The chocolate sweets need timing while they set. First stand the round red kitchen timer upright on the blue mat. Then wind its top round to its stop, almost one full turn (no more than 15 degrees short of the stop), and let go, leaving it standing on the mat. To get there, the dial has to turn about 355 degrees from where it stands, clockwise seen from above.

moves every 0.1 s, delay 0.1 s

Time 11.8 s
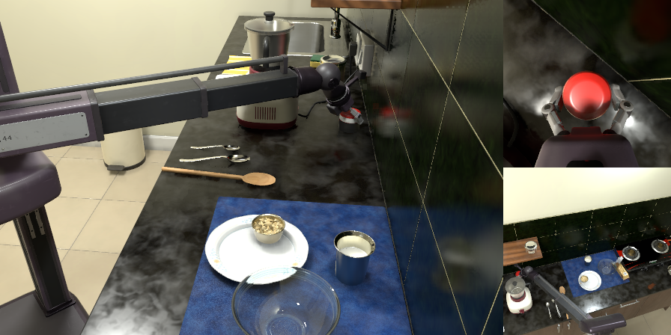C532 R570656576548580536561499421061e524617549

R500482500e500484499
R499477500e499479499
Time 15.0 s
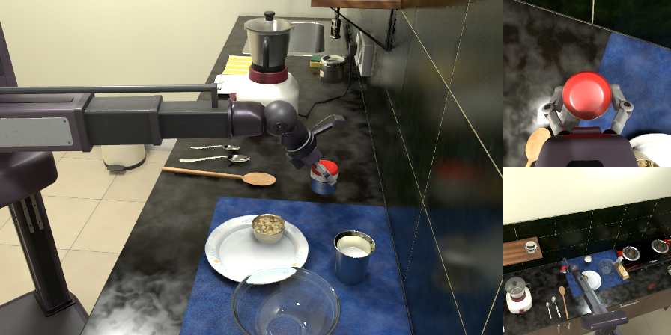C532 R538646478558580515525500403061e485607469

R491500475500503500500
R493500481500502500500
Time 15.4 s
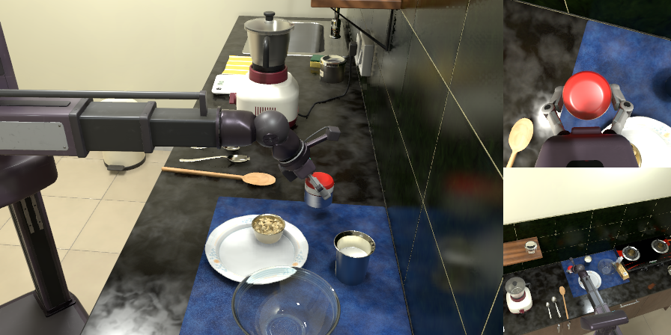C532 R535646468558580513521501402061e481607462

hold
R499500499
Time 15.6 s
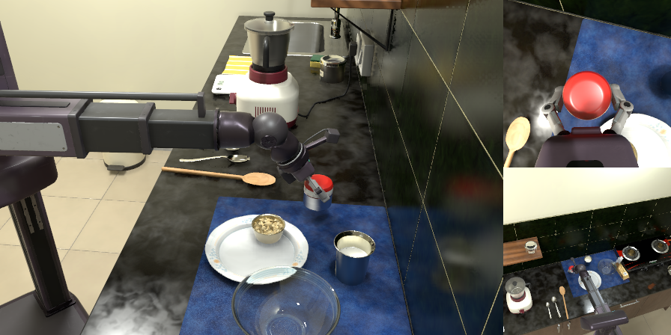C532 R534646466558580513520501402061e481607462

hold
hold
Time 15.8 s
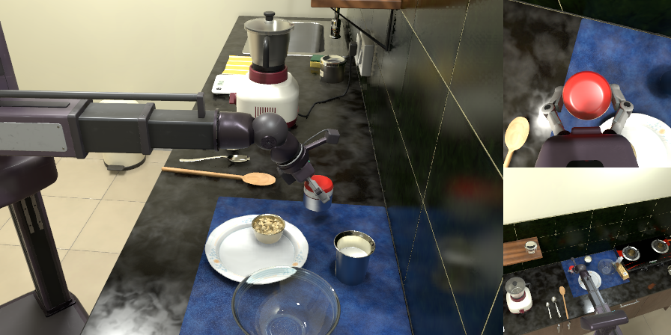C532 R534646466558580513520501402061e481607462

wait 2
R500502501e500503501
R500509500e500510501
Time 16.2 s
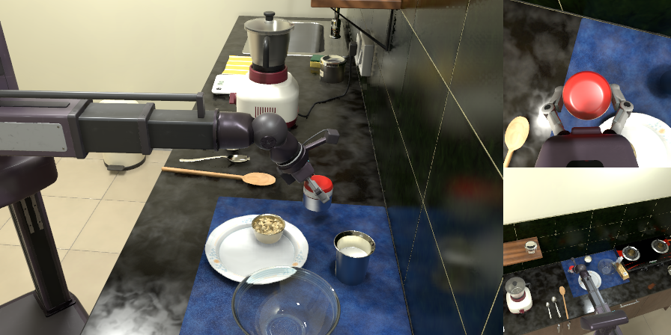C532 R534646466558580513520500402061e481607462

R500517500e500517500
R500522500e500521500
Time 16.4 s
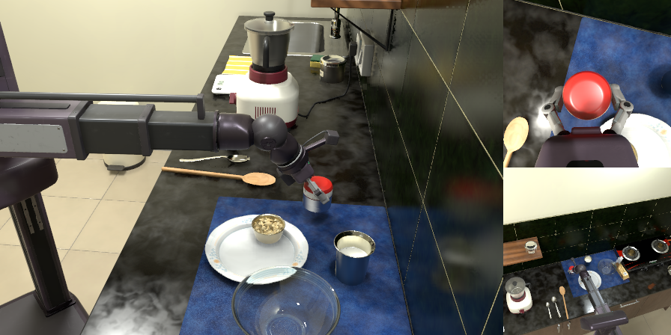C532 R534648466558580513520500402061e481610462

R500520500e500520500
R500513500e500513500
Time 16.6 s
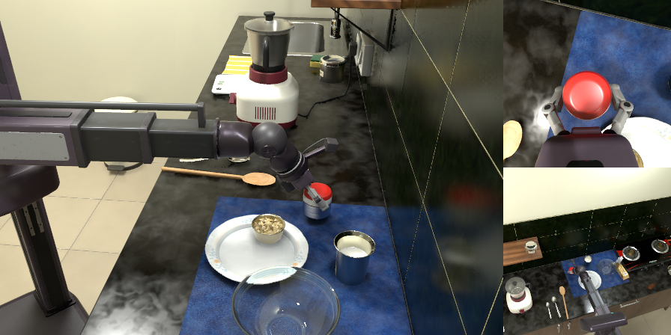C532 R534652466558580513521500402061e481613462

hold
hold
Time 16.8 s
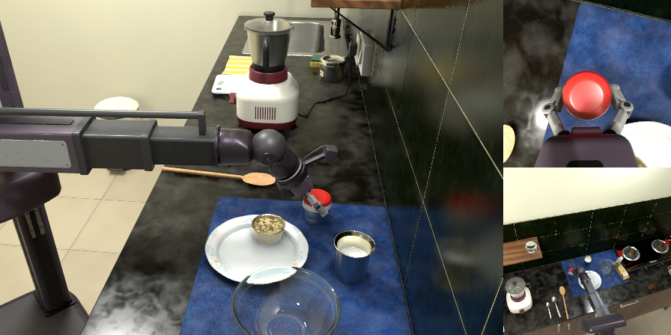C532 R534655467559580513521500402061e481616462

hold
hold
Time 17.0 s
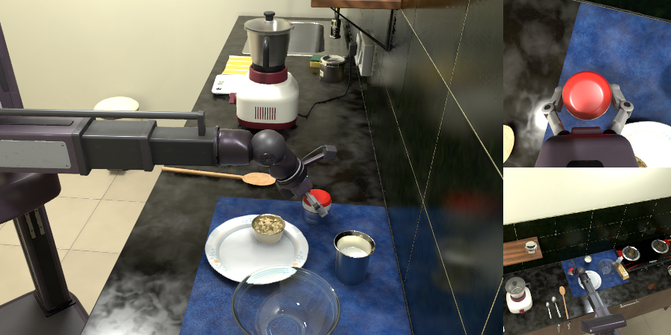C532 R534655467559580512521500402061e481616462

R500501499500500501510
hold
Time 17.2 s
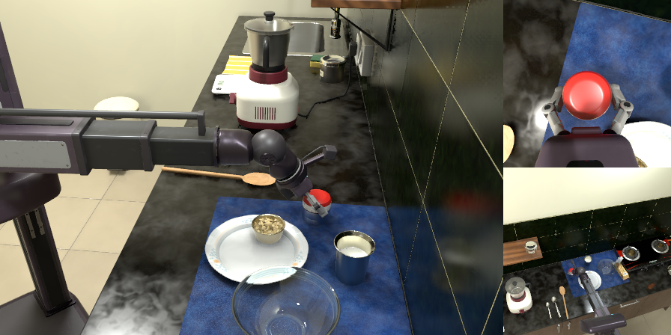C532 R534655467559580512521500402061e481616462

hold
hold
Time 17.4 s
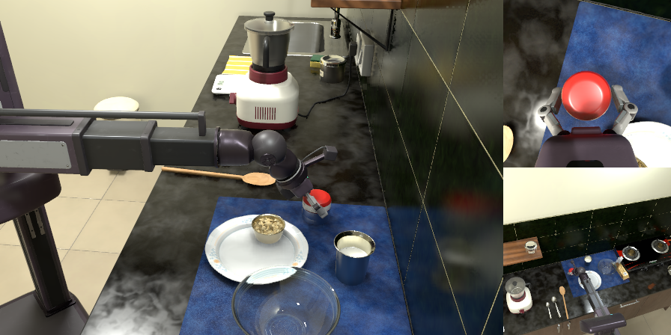C532 R534656466558580512521500402070e481616462

hold
hold
R500498500
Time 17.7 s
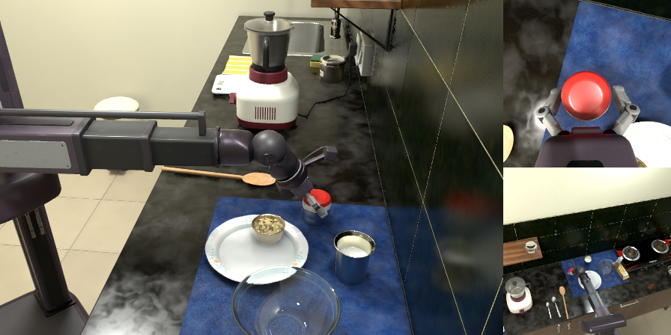C532 R534656466558580512521500402070e481616462

R500493500e500493500
R500485500e500485500
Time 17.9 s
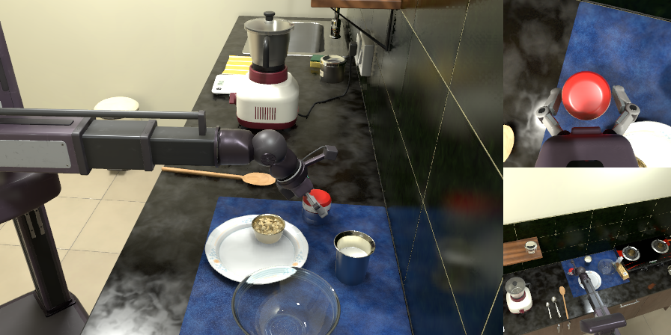C532 R534654466558580512521500402070e481615462

R500477500e499480500
R500473500e497478500
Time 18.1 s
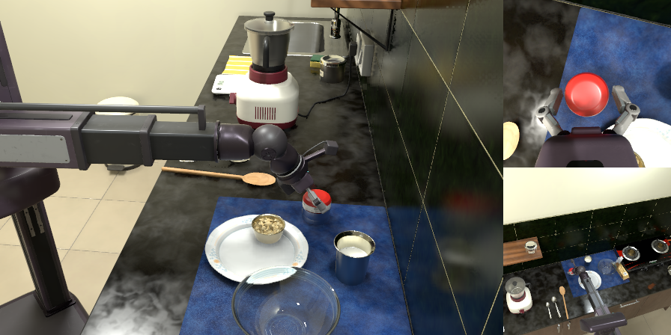C532 R534650466558580512521500402070e481611462

R500472500e497478500
R500474500e498478500
